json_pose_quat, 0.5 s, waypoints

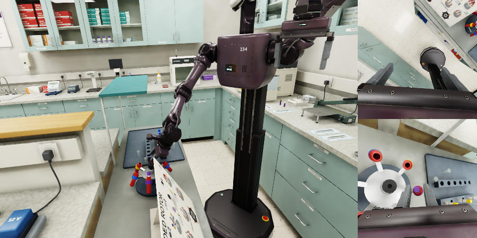R 583 -213 140, 16 -64 -76, -51 -71 49, 27. L 421 354 608, 0 0 -100, 0 -100 0, 110. Base. Camera 1098 518 684, -66 -66 -36, -70 72 -5
{"right": {"position": [0.583, -0.213, 0.140], "rotation": [0.309, 0.910, -0.224, 0.162], "gripper": 0.027}, "left": {"position": [0.421, 0.354, 0.608], "rotation": [0.001, 1.000, 0.000, -0.001], "gripper": 0.110}, "base": [0.000, 0.000, 0.000]}

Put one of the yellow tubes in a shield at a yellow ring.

{"right": {"position": [0.520, -0.252, 0.166], "rotation": [0.207, 0.927, -0.222, 0.219]}, "left": {"position": [0.420, 0.354, 0.608], "rotation": [0.000, 1.000, 0.000, 0.000]}}
